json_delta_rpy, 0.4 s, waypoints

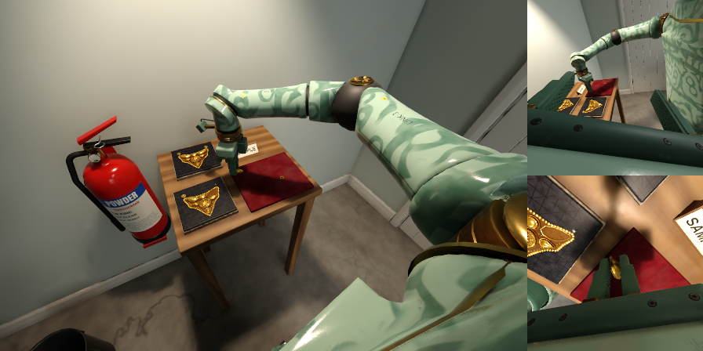R 590 -225 855, 0 0 -100, 73 -68 0, 15. L 358 256 1148, 2 -100 -7, -91 1 -41, 110. Camera 164 -45 1298, 57 -39 -72, -56 -83 0

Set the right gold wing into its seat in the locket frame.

{"right": {"position": {"x": -6.1, "y": 26.5, "z": 4.9}, "rotation": {"roll": 0.1, "pitch": -0.1, "yaw": -40.6}, "grip": 0.09}, "left": {"position": {"x": 0.1, "y": -0.1, "z": 0.0}}}
